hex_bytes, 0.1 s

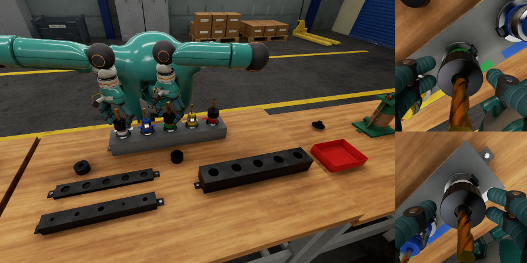R -268 425 565, 0 100 1, -91 -1 41, 53, tips 0 -35 145, 12 35 146, -12 35 147. L -96 425 614, 0 100 1, -92 0 39, 54, tips 0 36 145, 12 -35 147, -12 -35 147. Base. Camera 549, 2 63 78, 100 -3 0

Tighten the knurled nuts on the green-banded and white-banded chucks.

8028097FD7FD7FC5789328008008008008008008008008008047FC8068147F1581912800800800800800800800800800800800800
